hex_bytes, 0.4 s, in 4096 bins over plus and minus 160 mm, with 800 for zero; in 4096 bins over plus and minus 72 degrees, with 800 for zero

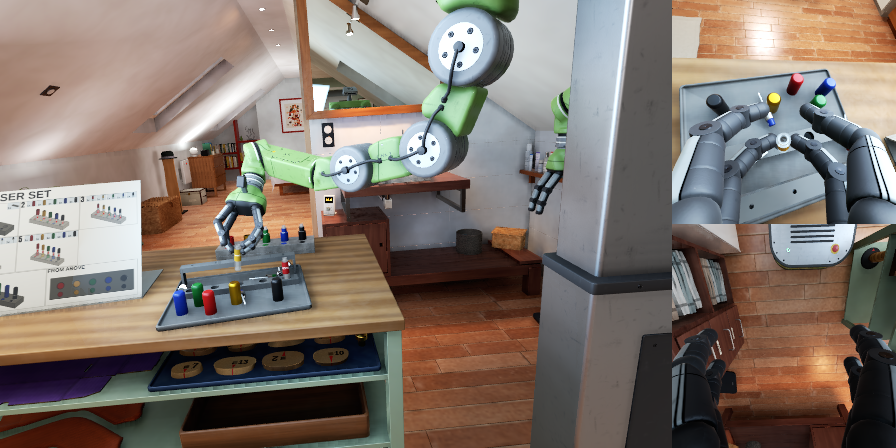R 577 242 957, 0 100 0, -100 0 -3, 126, tips 18 -74 147, 18 74 147, -18 74 147, -18 -74 147. L -245 250 821, -16 73 -67, -99 -15 7, 29, tips 18 23 146, 18 -22 146, -18 -13 147, -18 13 147. Base. Camera 369, -2 25 97, 100 7 0

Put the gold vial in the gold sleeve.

80080080080080080000080080080080080080080080080080080080078174E6848406B551AC44800800800800800800800800800800800800800800800
